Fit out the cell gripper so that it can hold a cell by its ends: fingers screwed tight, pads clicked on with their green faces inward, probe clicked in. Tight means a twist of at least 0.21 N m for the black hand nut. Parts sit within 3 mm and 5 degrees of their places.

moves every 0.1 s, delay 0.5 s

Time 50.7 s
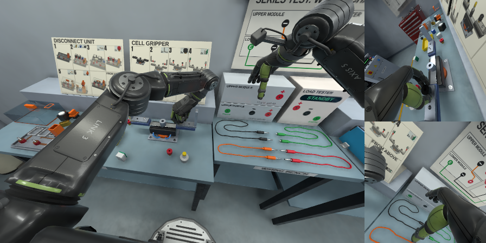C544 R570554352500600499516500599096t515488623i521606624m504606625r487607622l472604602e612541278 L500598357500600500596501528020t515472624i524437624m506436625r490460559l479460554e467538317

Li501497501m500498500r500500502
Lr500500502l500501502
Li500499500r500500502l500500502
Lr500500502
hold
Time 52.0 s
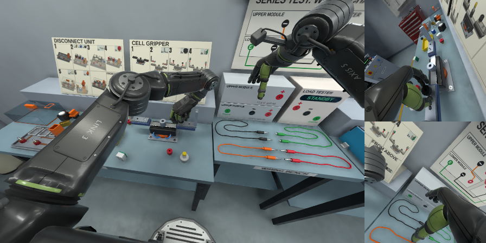C544 R570554352500600500516500599096t515488623i521606624m504606625r487607622l472604602e612541278 L500598357499600500596501527029t515475624i524432625m507432625r490460566l479461560e467538317

Lt502483495i499506498m499507497
Lt502482494i499506498m500507497r500500497l501499497
Lt502478492i499508497m500509496r500500497
Lt502475491i499510497m500511496l501500498
Lt502473489i498511496m499512495r500499497l500500498
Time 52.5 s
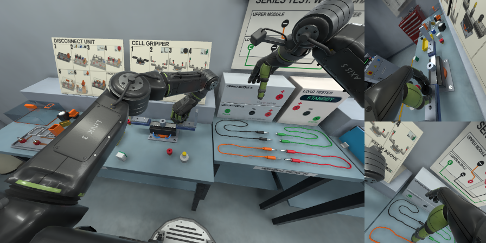C544 R570554352500600499516500599096t515488623i521606624m504606625r487607622l472604602e612541278 L500598357500600500596500527020t515471624i523437625m506436624r490460564l479461558e467538317

Ll500500498
L498499498500501500500t502476491i498510497m500510496r500499497l500500498
L497499498500518500500t502477491i499509497l500499498e490499503
L497499498499539499500t501477492r500499498
L497499499499549499500t501478492l500499499
L497499499500552500500t500478492i499508497m499509496r500499499l500499499
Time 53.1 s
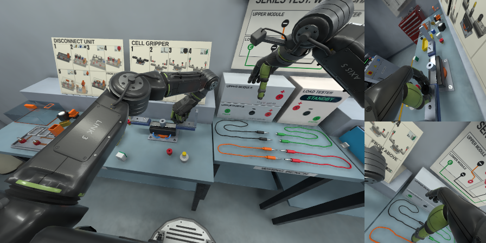C544 R570554352500600499516500599096t515488623i521606624m504606625r487607622l472604602e612541278 L500598357500600500596500527018t515470624i523438624m506436624r490460560l479460554e467538317

L497499499500553500500e465482499
L497499499499553500500t500479493m499508497r500499499
L496499499499553500500t500478492m500509497
L496499499499552499500e455493495
L496499499499553499500e453496492
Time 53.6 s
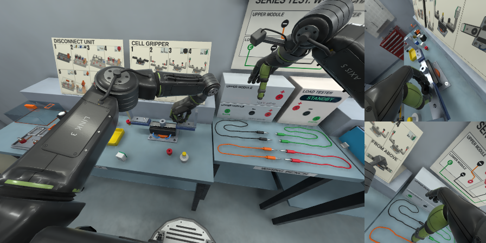C544 R570554352500600500516500599096t515488623i521606624m504606625r487607622l472604602e612541278 L500598357500600500592500461018t516470624i524438624m506436624r490458557l478459551e455533318

L497500499500553499500e453503491
L497500499500553499500
L497499499500551499500
L497499499500546499500e470509491
L497499500500540499500
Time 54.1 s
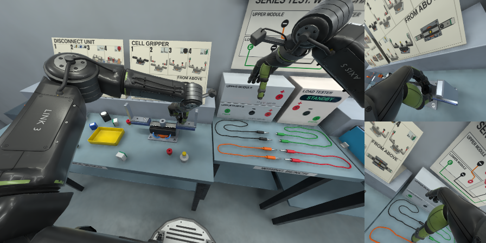C544 R570554352500600500516500599096t515488623i521606624m504606625r487607622l472604602e612541278 L500598357500600499528499404019t516470624i524437624m506436624r490458556l478458551e432528316

L497499500500536499500
L498499500500535499500
L498499500500535499500e495527503
L499499500500536499500t498479492i498509497e500540506
L499499500500540499500e509548509
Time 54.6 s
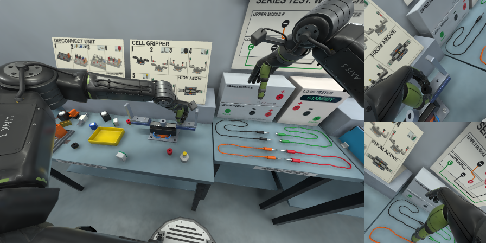C544 R571554352500600500516500599096t515488623i521606624m504606625r487607622l472604602e612541278 L500598357499600499441499420019t516470624i524437624m506436624r490458556l478458551e415532312

L499499500499544500500e523543511
L499499500499548500500
L499499500499552499500
L499499500500553499500t499489497i499505499m500506498
L500499500500553499500t501500500i500501500m500501500
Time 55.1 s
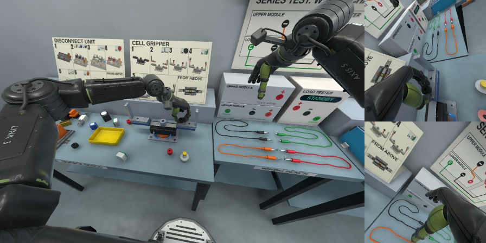C544 R571554352500600500516500599096t515488623i521606624m504606625r487607622l472604602e612541278 L500598357499600500402499482019t516470624i523437624m506436624r490458556l478458551e414548314

L500498499499538500500t500502500i500498500m500498500
L499498498500512500500t499504500i500497500m500496500e516496502
L498499498501485500500i500497500
L497499498501463500500m500498500e456503494
L497499498500452500500t500501500i500501500r500500501l500500501
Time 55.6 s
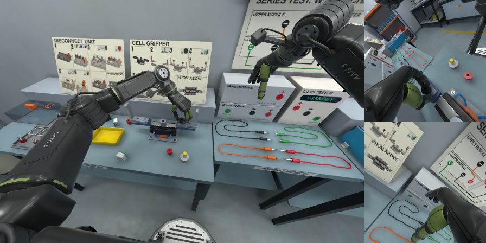C544 R571554352500600500516500599096t515488623i521606624m504606625r487607622l472604602e612541278 L500598357499600500421499562019t515470624i523436625m506435625r490458556l478458551e438555320

L498499498500449500500t500502500i500499500r500500503l500501504
L500499499500451499500m500499500r500501503l500501503e459494486
L500499499500454499500l500500502
L500498499500456500500r500500502l500500502
L500499499500459500500r500500502
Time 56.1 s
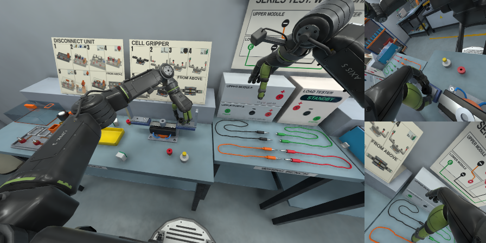C544 R570553352500600499516500599096t515488623i521606624m504606625r487607622l472604602e612541278 L499598357499600501413499550027t515474624i523433625m506431625r490458556l478458551e426555318

L500499499501461499500
L499499498500460500500r500500502
L500498498500458500500i500499501l501500501
L500499499500456500500r500500502
L500499500500453500500r500500502
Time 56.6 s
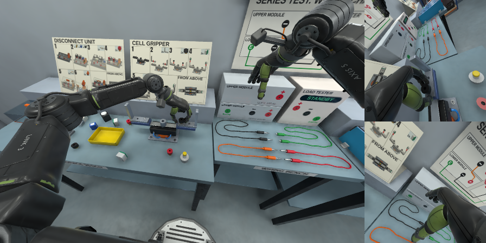C544 R571554352500600499516500599096t515488623i521606624m504606625r487607622l472604602e612541278 L500598357499600499409499459030t515476624i523431625m506430625r490458560l478459555e411550313

L500499500501450501500l500501501
L500498499501449501500t500500501r500501501
L500498499500448501500m500500501r500501501l500500501e546499513
L500499499500448501500r500501501l500500501
L500500499500448501500r500500502e548488506
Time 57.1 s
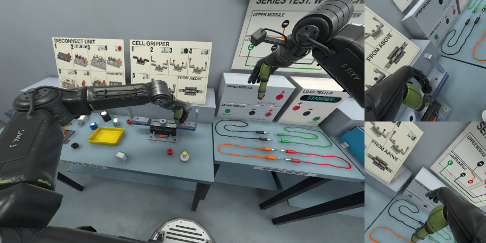C544 R571554352500600499516500599096t515488623i521606624m504606625r487607622l472604602e612541278 L499598357500600499458499409031t515476624i524430626m506430625r490458563l478459557e416546315

L500501498499448501500r500500502e549475501
L499497499500448501500l501500501e549473497
L499497499500448501500e548481495
L499498499500449500500t500494500i500506500m500506500l501501501e543491494
L499498500501449500500e538502494
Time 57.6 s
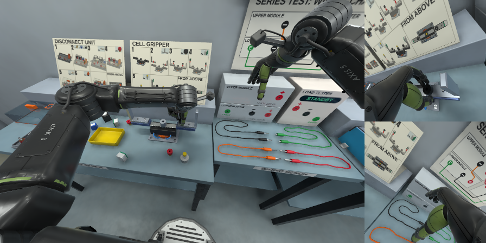C544 R571554352500600500516500599096t515488623i521606624m504606625r487607622l472604602e612542278 L499599357501600500551499414031t515476625i523430626m506430626r490459565l478460558e439544320

L499498500501454500500t500499500i500506500m500506500
L498499499500472500500t502494498i500501499m500501499r500500499
Lt502488496i499504498m500504497r500500497l500500498
Lt502481494i499506497m500506496l500500497
Lt503476492i499509497m499509496r500500497
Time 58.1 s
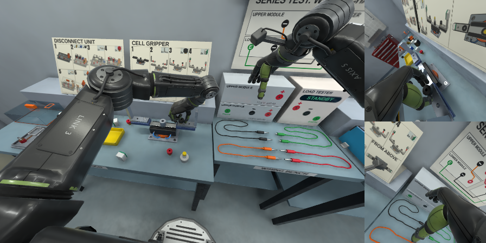C544 R570554352500600500516500599096t515488623i521606624m504606625r487607622l472604602e612541278 L499598357500600500600500493027t514475625i523433626m506433626r490459566l479461559e462535318

L498499498500505500500t504469488i498513496m499513495r500500497l501500497
L497499499500524500500t504468487i498514495m499513494
L497499499500544500500i498515495m500513494r500500497l501499498
L497499499500553500500t502470488i498514495m500512495r499500497l500500498
L496499499499553500500t502473490i498512496m500511496l500500498
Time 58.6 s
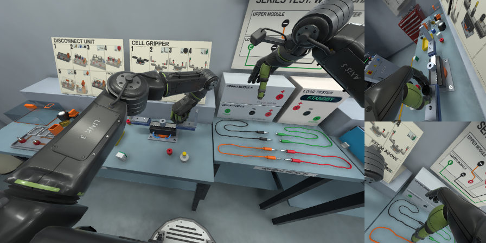C544 R570554352500600499516501599096t515488623i521606624m504606625r487607622l472604602e612541278 L500598357500600500596500528020t515472624i524437624m506437624r490460563l479461557e466538317

L497499499499554500500t501475491i498511496m500510496r500499497l500500498
L497499499500554500500t501477492i498510497m500508497l500499498
L497499498500554500500t500479493i498509497m500507497r500499498e456491496
L497500498499553500500t499481494i498508498m500506498r499499499l500499499
L497500498499554500500t499482495i498508498l500499499e452500492
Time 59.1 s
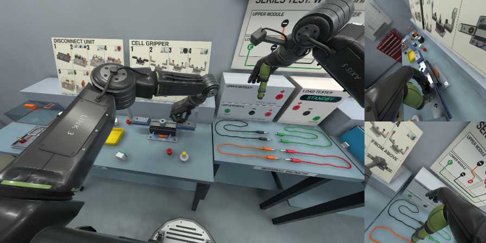C544 R570553352500600500516500599096t515488623i521606624m504606625r487607622l472604602e611541278 L500598357501600500590499456018t516471624i524438625m506438624r490460559l479461553e453531318

L497500498500554499500t498483495r500499499
L497500498500553499500r500499499l500499500e456508489
L497500498500551499500t498484495r500499499
L497500498500546499500
L498500498501540499500
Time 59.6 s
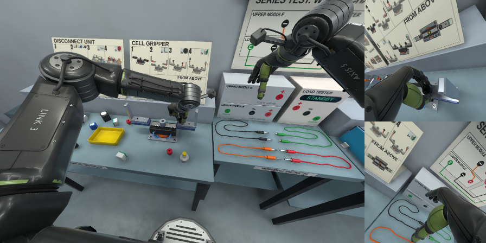C544 R570554352500600500516500599096t515488623i521606624m504606625r487607622l472604602e612541278 L500598357500600499523499403019t516471624i524437625m506437625r490458557l478459551e430528316

L498500498501537500500
L498500498500536500500
L498500498500536499500e497529504
L498500498500537499500e501541506
Re499500501 L498499499500542500500e513547509
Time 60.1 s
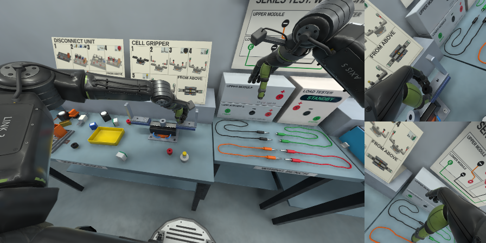C544 R570553352500600499516500599096t515488623i521606624m504606625r487607622l472604602e612541278 L500597357500600499438499422019t516470624i524436625m506436625r490457556l478458551e414533312

L498500499500547500500e525541511
L498500499500549500500
L498500498500552500500t500487496i499508497m500507497
L498499498500553500500t500495499i499503499m500503499
L499499499500550500500t501501500i500499500m500499500
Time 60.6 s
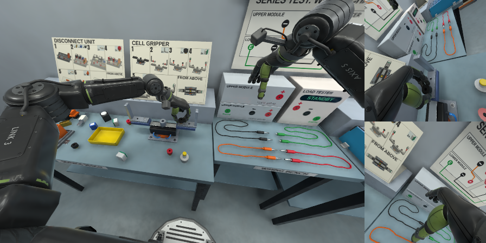C544 R571554352500600499516500599096t515488623i521606624m504606625r487607622l472604602e612541278 L500597357499600500401499487019t514470624i524436625m506435625r490457556l478458551e414549314

L499499498500517500500t501503500i500497500m500497500e523496504
L498499498501476501500t500504500i500495500m500495500
L496499499501454501500m500496500e449502490
L497499499500447500500t500502500r500500501l500500501e449500487
L499499498500448499500t501501500r500500503l501502503
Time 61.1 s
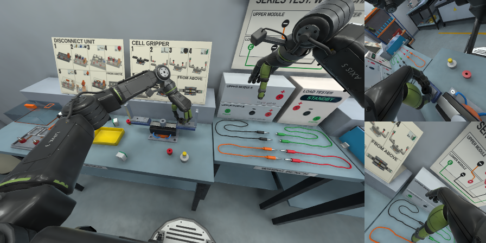C544 R570554352500600500516500599096t515488623i521606624m504606625r487607622l472604602e612541278 L500598357500600500425500566020t513471624i524436625m506435625r490457556l478458551e439555320

L501498498501452499500t501501500r500501503l501503503
L501498499501455499500l501502503e475484490
L501498499501458499500m500501500r500500502
L500498499500461500500r500499503l500500502
L500499498500461500500r500499503l501501502e500494500
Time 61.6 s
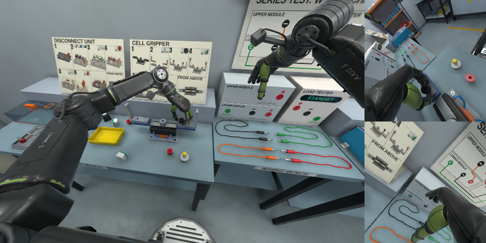C544 R571553352500600500516500599096t515488623i521606624m504606625r487607622l472604602e613541278 L499598357498600500402498518030t514475624i524431625m506430625r490457557l478458551e419555316

L500499498500459500500r500500502l500500502
L500499499500456500500r500500502l500500502
L500499500501452500500
L500499499501449501500r500501501l501500502e533494513
L500498499500447501500r500501501
